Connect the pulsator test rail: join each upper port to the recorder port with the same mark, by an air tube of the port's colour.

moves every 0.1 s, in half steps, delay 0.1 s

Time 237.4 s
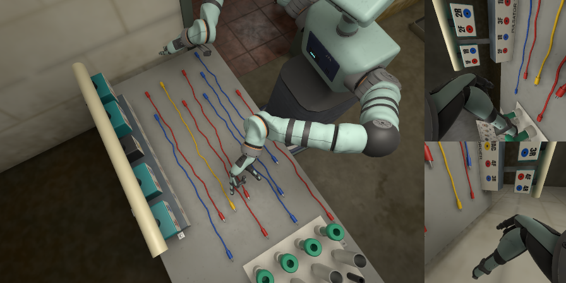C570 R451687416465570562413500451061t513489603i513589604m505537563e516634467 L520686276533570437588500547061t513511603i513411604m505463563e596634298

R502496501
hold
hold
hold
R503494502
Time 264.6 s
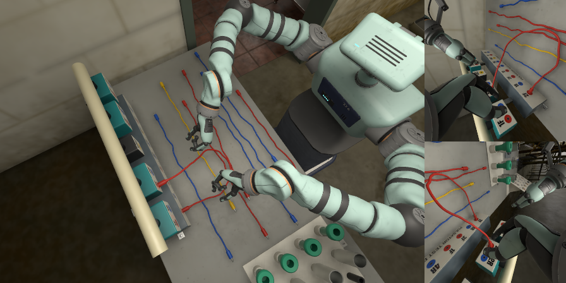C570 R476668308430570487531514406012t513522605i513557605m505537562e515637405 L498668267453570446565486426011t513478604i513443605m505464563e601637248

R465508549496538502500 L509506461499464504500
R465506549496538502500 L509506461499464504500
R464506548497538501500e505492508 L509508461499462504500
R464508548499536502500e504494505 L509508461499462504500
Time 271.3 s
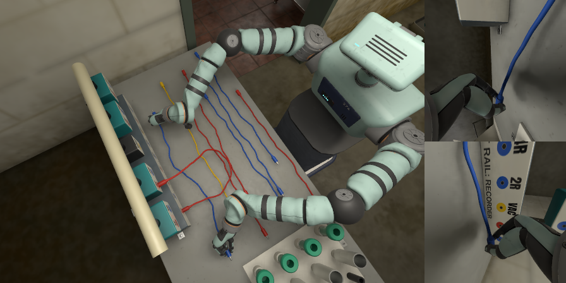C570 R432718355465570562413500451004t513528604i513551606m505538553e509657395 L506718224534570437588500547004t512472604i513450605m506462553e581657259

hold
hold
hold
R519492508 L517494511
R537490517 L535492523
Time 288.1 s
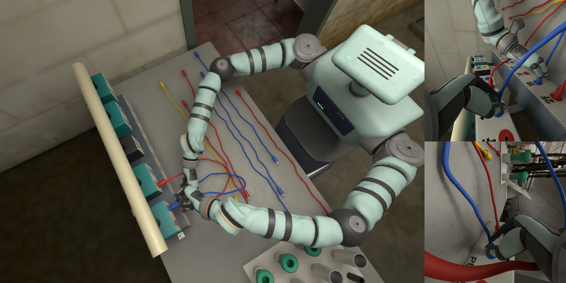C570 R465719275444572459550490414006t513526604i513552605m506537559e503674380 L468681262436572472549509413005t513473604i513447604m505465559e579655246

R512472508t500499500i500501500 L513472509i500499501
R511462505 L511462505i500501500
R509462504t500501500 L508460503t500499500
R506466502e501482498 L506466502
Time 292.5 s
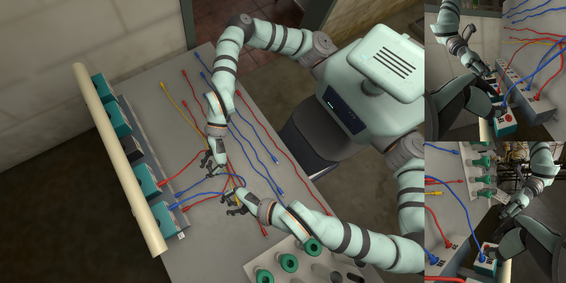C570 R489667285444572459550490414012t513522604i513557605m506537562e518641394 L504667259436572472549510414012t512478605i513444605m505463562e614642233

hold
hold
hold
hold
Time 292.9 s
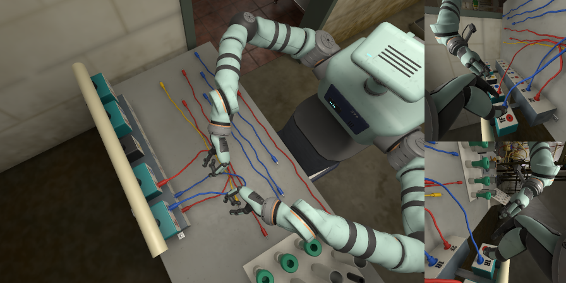C570 R490666285444571459550490414012t513522604i513557605m506537562e518641394 L505666259436571472549510414012t512478605i513444605m505463562e614642233

R503496514500506500500 L509496501500494500500
R499498528500512500500 L516498498498486499500
R489502546502522501500 L522502495498476499500
R481506562502530501500 L526506493498470499500
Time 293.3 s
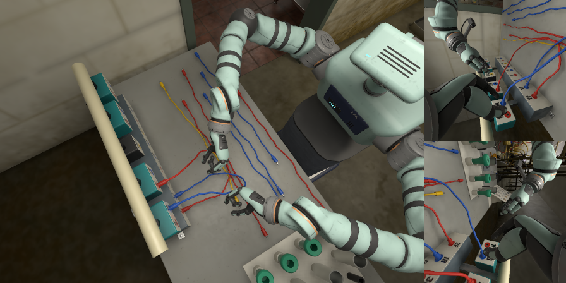C570 R489667291440571465541490409012t513522604i513557605m506537562e520638398 L508667258440572464558509419012t512478605i513444605m505463562e617638234

R480508571503534499500 L528508490499466497500
R480508571504534501500 L529510488499462497500
R480508571504536501500 L529508488499462497500
R480508571503536499500e512488532 L529506488499462497500
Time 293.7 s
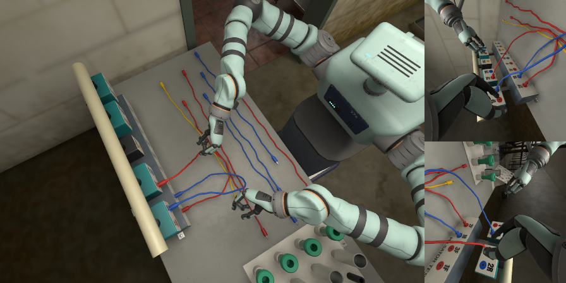C570 R484669305433572481520492402012t513522604i513557605m506537562e522634407 L513669255451572451576508435012t512478605i513444605m505463562e620633235

R478508570503536499500e512490529 L529506488499462497500
R477508571503536499500 L529508488498462496500
R477508571504536501500 L529508488498460496500e488480518
R478506570504536501500 L527506489498462499500e487480520
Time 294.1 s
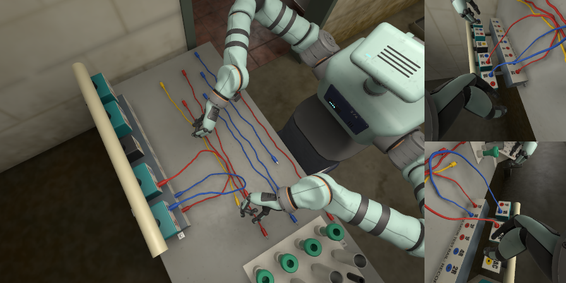C570 R478671321431572501492494400012t513522604i513557605m506537562e525632415 L520671252469572438591505460012t512478605i513444605m505463562e621629237

R479506572503536499500 L528508487498462499500
R477508571503536499500 L529508485499462497500
R478508570504536501500 L528508487498462496500
R478508570504536501500 L529508485498462496500
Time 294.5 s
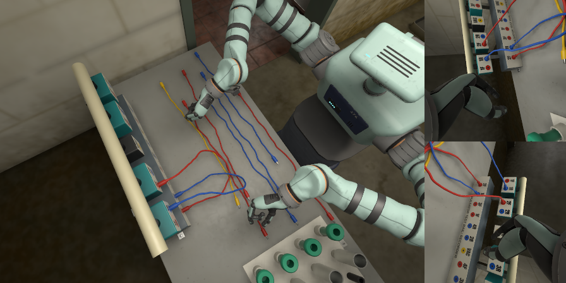C570 R472674340434572524463496407012t513522604i513557605m506537562e527633423 L527674248492572431600503491012t512478605i513444605m505463562e618624242

R477506571504536501500e505498510 L529508485499462497500
R477508571504536501500e505498508 L529508485499462497500
R477508568503536499500e503500507 L529506485497462498500
R477508568503536499500 L529508485498462496500
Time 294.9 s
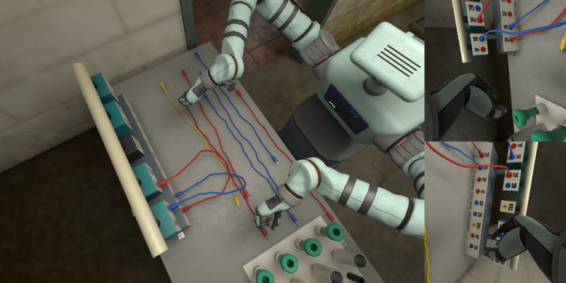C570 R468676354442571540441498419012t513522604i513557605m506537562e529633426 L533676245511571431599502517012t512478605i513444605m505463562e616621246

R477508568504534501500 L527510484499464497500
R479516565504532501500 L526518486498466499500
R485536548503524499500 L521538490498474499500
R490560529503516499500 L514560493499482497500
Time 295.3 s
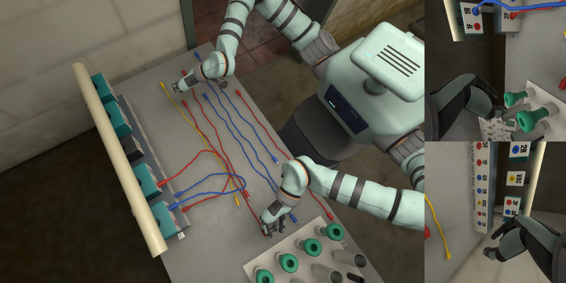C570 R463680369454570555423500436012t513522604i513557605m506537562e529634428 L539680242530570435591501542012t512478605i513444605m505463562e611619251

R496582514502508501500 L508582495
R501598503e477526477 L504598498500498500500
R504602498e475526472 L503604499
R506600499500500500500e474532471 L504600501
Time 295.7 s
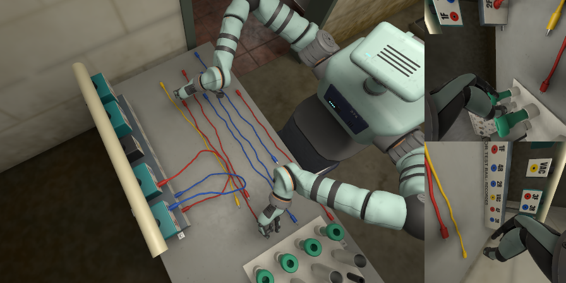C570 R461700372457570558420500440012t513522604i513557605m506537562e525639426 L540700241534569437588500548012t512478605i513444605m505463562e603625252

R504586501e475532472 L504586501
R503566499 L502566501
R504536501 L503538502e484542487
R504512501 L504516501e497530483
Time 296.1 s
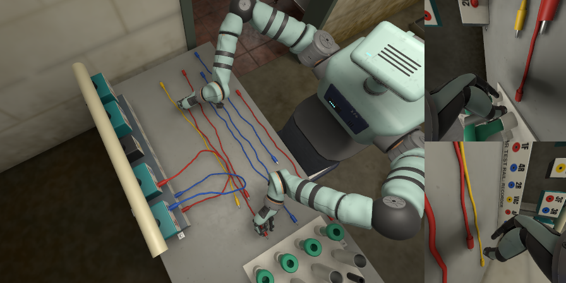C570 R461718372457569558420500440012t513522604i513557605m506537562e521645421 L540718241534569437588500547012t512478605i513444605m505463562e595635252

R503500499 Le500518488
hold
hold
hold
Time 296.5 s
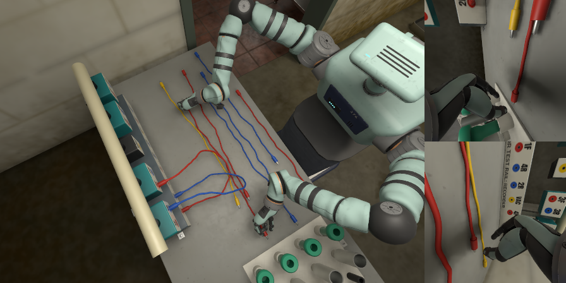C570 R461719372457570558420500440012t513522604i513557605m506537562e520647421 L541719241534570437588500547012t512478605i513444605m505463562e595639249

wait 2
R504496498
L502498497
hold
R503494499
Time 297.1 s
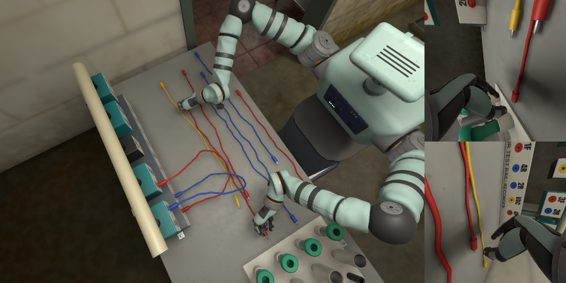C570 R462719372457570558420500440012t513522604i513557605m506537562e520647421 L541719241534570437588500547012t512478605i513444605m505463562e595639249

hold
hold
R501510506500506500500 L503510499500502500500
R500524512500510500500 L501524498500504500500
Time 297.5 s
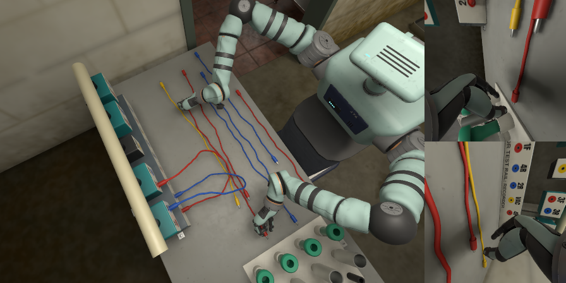C570 R462719372457570558420500440012t513522604i513557605m506537562e520647421 L541719241534570437588500547012t512478605i513444605m505463562e595639249

R497530512500512500500 L499532497500506500500
R497530512500512500500 L501532498
R500524507 L503526499502502501500
R503516502t500503500i500498500e494506484 L503516499501502503500t500497500i500502500
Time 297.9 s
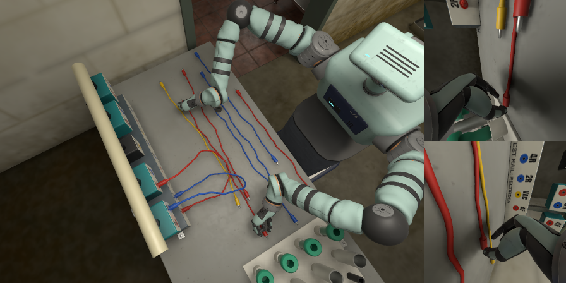C570 R461726375463570561415500447012t513522604i513557605m506537562e518650418 L540726240532569436590500544012t512478605i513444605m505463562e593644248

R504508501t500505500i500496500 L504508501t500495500i500504500
Ri500496500 Lt500495500
Rt500505500i500495500 Lt500495500i500504500
Rt500504500i500495500 Lt500495500i500504500
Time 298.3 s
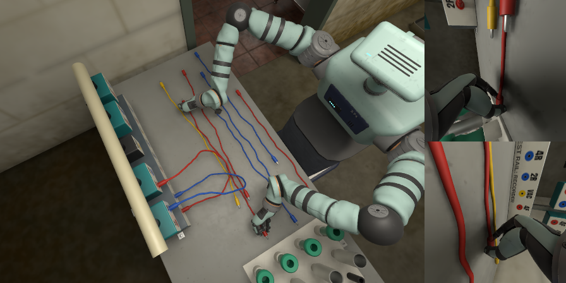C570 R461729375463570561415500448007t513526604i513554605m506537562e518651416 L540729240531570435590501544007t512474605i513446605m505463562e593645248

Rt500500499i500498500 Lt500498500i500503500
Rt501508497i501492497m500500499 L503498499t501491497i501508497m500500499
Rt502518493i503483493m500500497 Lt502482493i503516493m500500497
R503494499t503524490i504478490 L502494501t503476489i504522490
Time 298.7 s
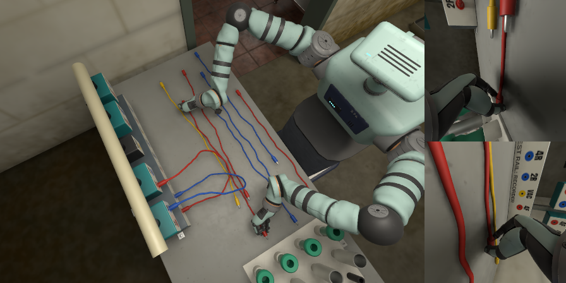C570 R461729375463570561415500448004t513527604i513551605m506537562e518651416 L540729240531570436590500544004t512472605i513448606m505463562e593645248

R506476494m500500497 L499476504m500500497
R509456489m500500497 L498458511i504522490m500500497
R510446488 L497448515
R510448488i503478490m500500497 L496448514t505479491m500500497
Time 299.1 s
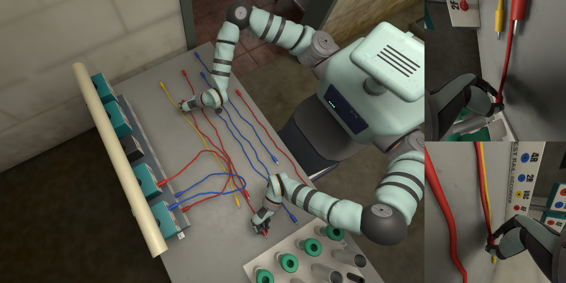C570 R462725374463570561415500448002t513529604i514550605m506537558e518649417 L540725241531570436590500544001t511469604i514449605m506463558e594642248

R507466493 L497466508
hold
R501496498m500500498 Lm500500498
hold
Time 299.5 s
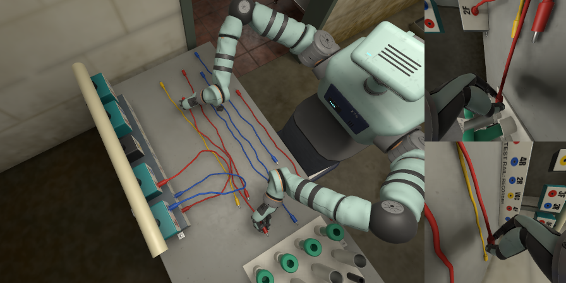C570 R463718372463570561415500448002t512529604i513550605m506537556e520646418 L539718243531570436590500544001t512470604i513449605m506463555e595638249

hold
Rm500501498 Lt504478490m500499498
R506494502 L505496503
R518490505 L512490510
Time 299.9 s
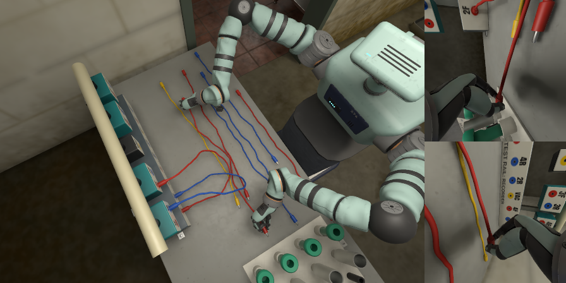C570 R463718372463570561415500448002t512529604i513550605m506537554e520646418 L539718243531570436590500544002t512470604i513449605m506463553e595638249

R535482509 L523482523
R561470513 L539472540
R577460517499498502500e521478533 L550460552500502500500
R571444513499490502500 L546444547500510500500
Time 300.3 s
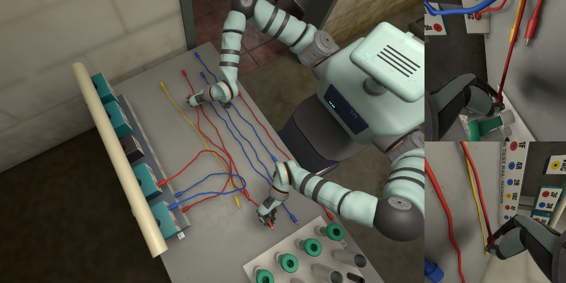C570 R472713375462570561415500447002t512529604i513550605m506538553e522644423 L545714250530570435590501543002t512470604i513449605m506462553e596634251

R554428505500482500500 L534428536501518498500
R537414495498474499500 L518414524503526499500
R522404488498468499500 L506406513503532502500
R514404483498464499500 L497406508503534502500
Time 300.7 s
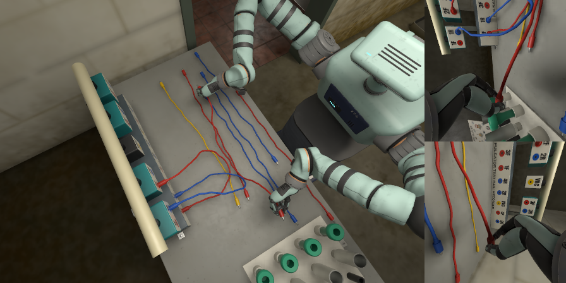C570 R482697375453571553425499434002t512529604i513550605m506538553e530640435 L550697257519571432596501528002t512470604i513449605m506462553e606623251

R510412478498462499500 L494414506502534501500
R506432466497462501500 L482432505501536503500
R500454452497464501500 L469452504501536503500
R495470442497464501500 L461470501502536501500
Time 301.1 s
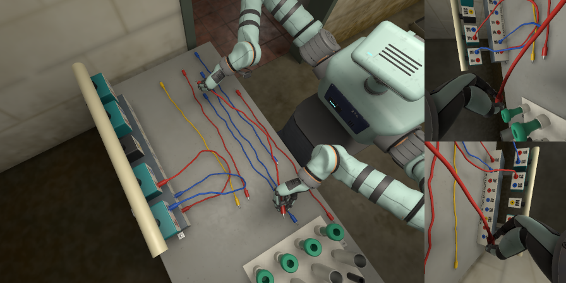C570 R483680366439572534450498414002t512529604i513550605m506538553e537640443 L545680259497572431600502497002t512470604i513449605m506462553e622622242

R494478436496462499500 L457480503503536502500
R495480435496462499500e489486476 L456480502503536502500
R497478436496462499500 L457480503502538504500e505520484
R497478436497462501500 L457482503502538504500
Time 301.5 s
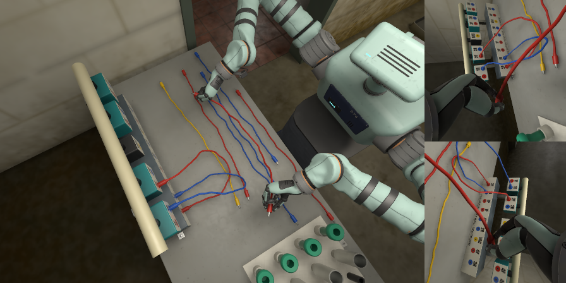C570 R481676353433573516473496404002t512529604i513550605m506538553e535638440 L535676259480573435596503473002t512470604i513449605m506462553e624626238

R494480436497462501500 L456480505502538504500
R494484436496464499500 L456484502503536502500
R492482435496462499500 L454484501503536502500
R492482435497462501500 L456482502503538502500
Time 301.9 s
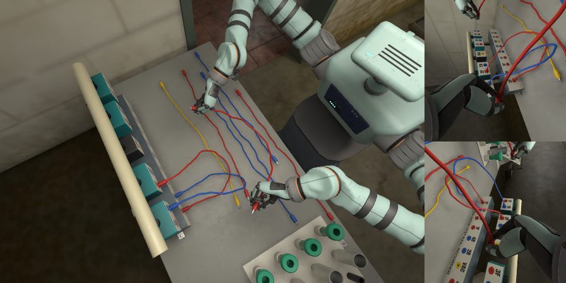C570 R480672338432573495501494400002t512529604i513550605m506538553e532635434 L524672260461574445585505448002t512470604i513449605m506462553e624629235

R494480436497462501500 L455480504503538502500
R494480436496462499500 L456480502502536504500
R494480436496464499500 L456480502502536504500
R495482439497464501500 L458482501501534503500
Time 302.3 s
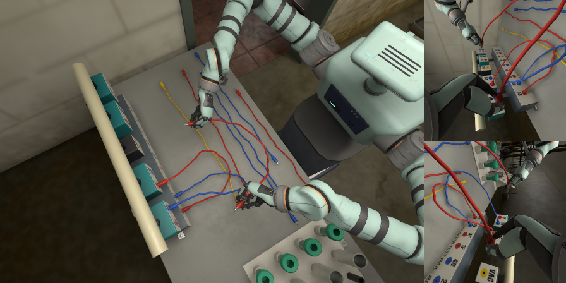C570 R478669322437573474529491405002t512529604i513550605m506538553e527635424 L513669261447574459567508426002t512470604i513449605m506462553e620633235

R495484446496468502500 L463484502501532503500
R498488463496476502500 L475488502501524503500t505478491
R501490479497486501500 L486490503501514503500
R503492492
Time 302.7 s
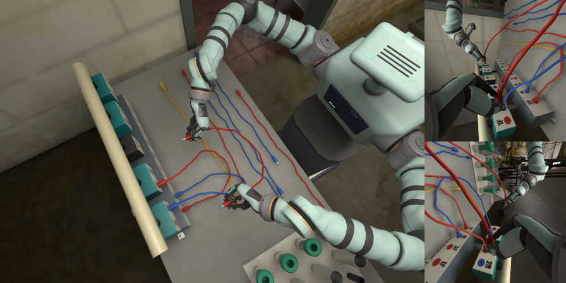C570 R476666311444572460548490413002t512529604i513550605m506538553e521641414 L505666261439574472551510414002t512470604i513449605m506462553e613640234

hold
hold
hold
hold
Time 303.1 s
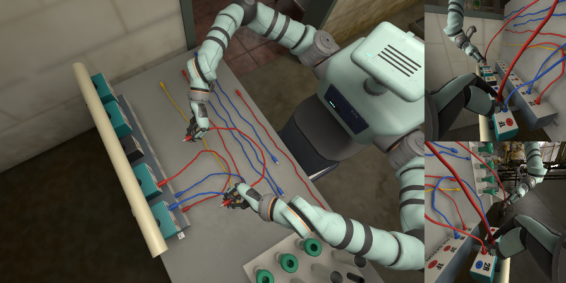C570 R476666311444572459549489414002t512529604i513550605m506538553e520641413 L505666262438574473549510414002t513470604i513449605m506462553e612641234

hold
hold
R503496502t504521491
R503498502
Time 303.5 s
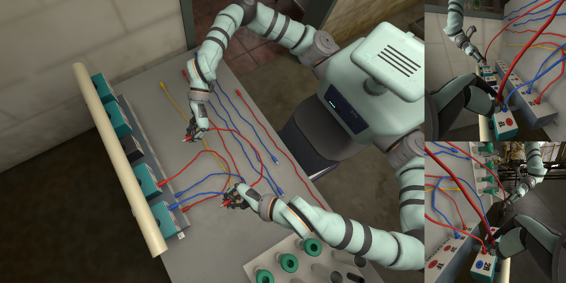C570 R476666311444572459549489414002t512529604i513550605m506538553e520641413 L505666262438574473549510414002t513470604i513449605m506462553e612641234

hold
hold
hold
B501497500
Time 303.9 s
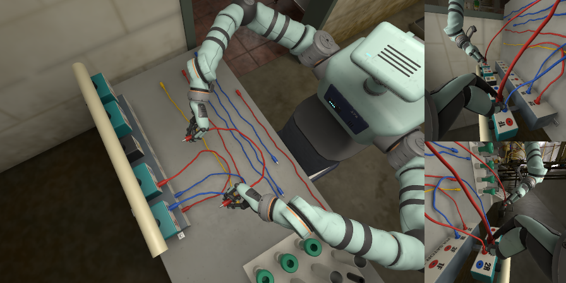C570 R476666311444572459549489414002t513529604i513550605m506538553e520641413 L505666262438574473549510414002t513470604i513449605m506462553e612641234

B503487500
B506472500
B509459500
B511450500
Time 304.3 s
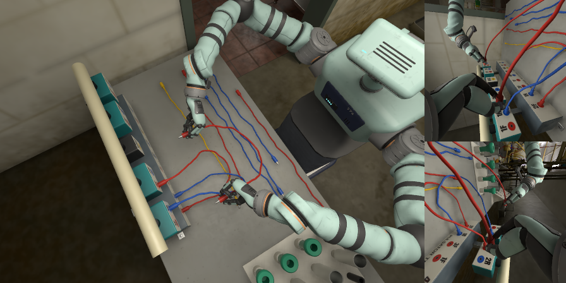C570 R469666318444572459549490414002t513529604i513550605m506538553e512642422 L498666269438573473549511414002t513470604i513449605m506462553e604641243

B513445500
B513444500
B512448500
B510455500
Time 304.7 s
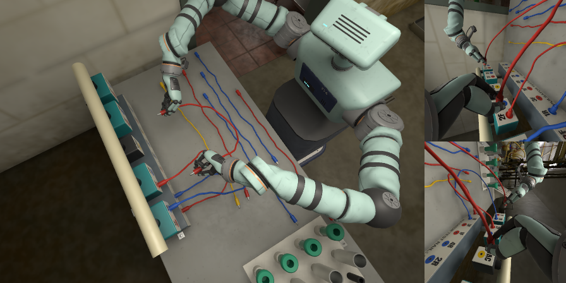C570 R453667336444572459549489414002t513529604i513550605m506538553e499642436 L481666287438574473549510414002t513470604i513449605m506462553e592641257

Lt502478490 B508465500
R508494495502500501500 B505478500
B502491500
hold
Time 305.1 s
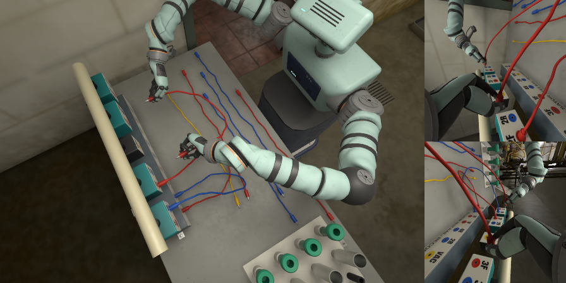C570 R443666346444572459549489414002t513529604i513550605m506538553e488641447 L472666297438574473550509414002t513470604i513449605m506462553e581641268

hold
hold
hold
hold
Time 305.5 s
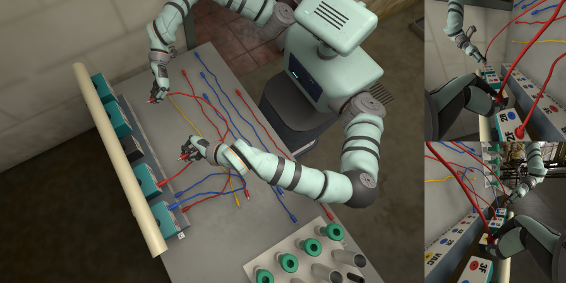C570 R445666345444572459549490414002t513529604i513550605m506538553e488641448 L473666296438574473550510414002t512470604i513449605m506462553e581641269

hold
hold
hold
hold
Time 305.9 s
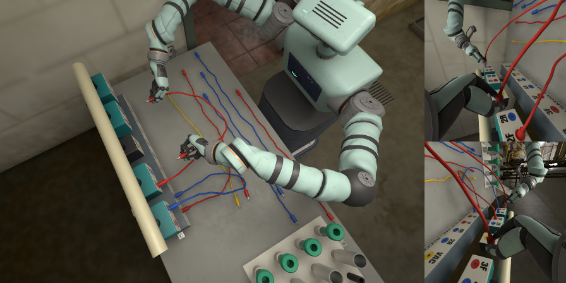C570 R444666345444572459549490414002t513529604i513550605m506538553e488641448 L473666296438574473550510414002t512470604i513449605m506462553e581641269

hold
hold
hold
hold
R503498499 L500512500
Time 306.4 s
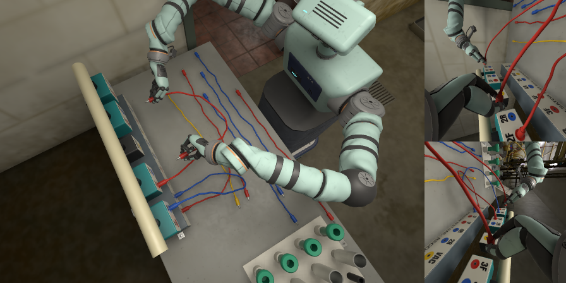C570 R444666345444572459549489414002t513529604i513550605m506538553e488641448 L473666296438574473550510414002t512470604i513449605m506462553e581641269

R501500498501500498500 L497530498
R498506496 L490556493501500498500
R498508496501500498500 L487578491
R496508495502500497500 L485588490
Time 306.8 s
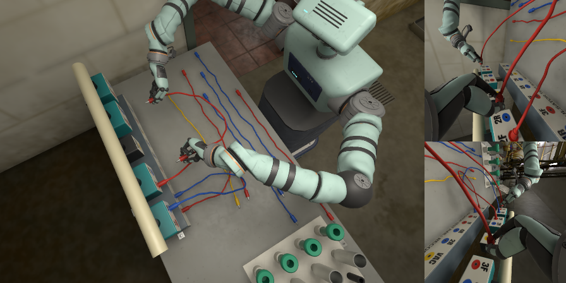C570 R444667345445573460549490414002t513529604i513550605m506538553e488642447 L471673295438574473550510414002t512470604i513449605m506462553e579645268

R496510495502500497500 L487588491e479546499
R494514494 L490588493501500498500e477544502
R492518495501500498500 L492586495
R488522492 L493584496
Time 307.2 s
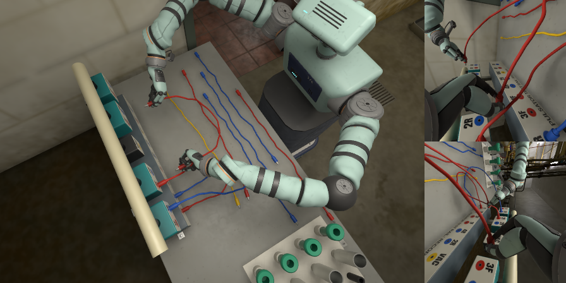C570 R442671344446574461549490414002t513529604i513550605m506538553e487643445 L468694293439575474550510414002t512470604i513449605m506462553e576655267

R485524490 L495580497
R480524490 L492566497
R475522486 L491552496
R472518481 L487538494
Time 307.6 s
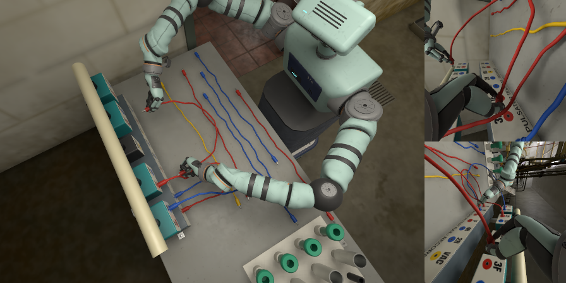C570 R438677341447575461549490414002t513529604i513550605m506538553e485647441 L465712292439575474550510414002t512470604i513449605m506462553e573665268

R468516479 L486524493
R475510484 L489514495
R485506490 L492508497
R495500497 L498500499
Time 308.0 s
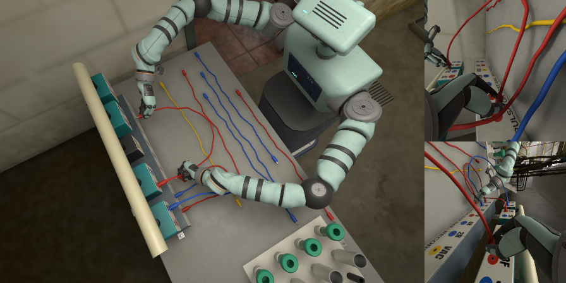C570 R431681337447575461549490414002t513529604i513550605m506538553e483652434 L462719290439575474550510414002t512470604i513449605m506462553e570672269

hold
hold
hold
hold
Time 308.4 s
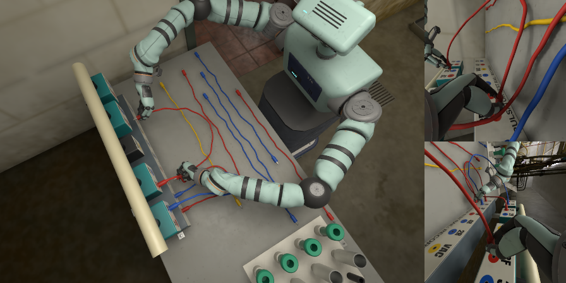C570 R430681337447575461549490414002t513529604i513550605m506538553e483653433 L461719290439575474550510414002t512470604i513449605m506462553e569673270

hold
hold
L502496504
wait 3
R496496495e495514478 L493494496
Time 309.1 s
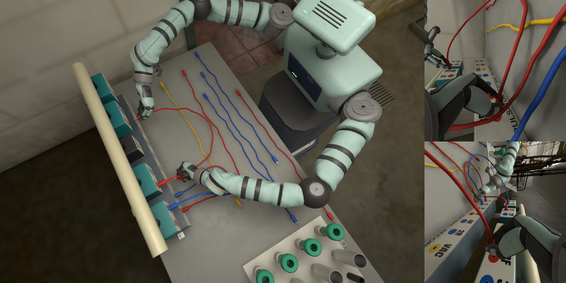C570 R430681337447575461549490414002t513529604i513550605m506538553e483653433 L461719290439575473550510414002t512470604i513449605m506462553e569673270

R488494490t502521492i504477489e496522469 L486492493
R486496488e498522467 L484494492
R489496491e498518470 L487494491
R491496492 L490494493
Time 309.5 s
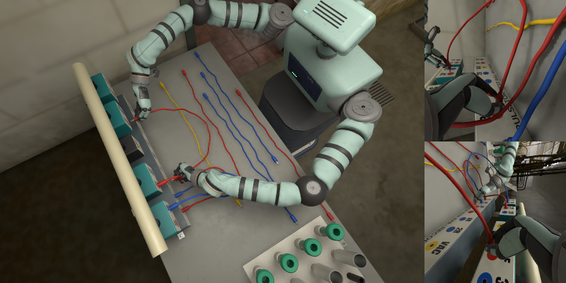C570 R427681335447575461549490414003t512529604i514550605m506538553e482656429 L458719289439575474550510414002t512470604i513449605m506462553e567675272

R492496495 L493494496
R495494497t505522491 L496496499
R496496499 L497498498
hold
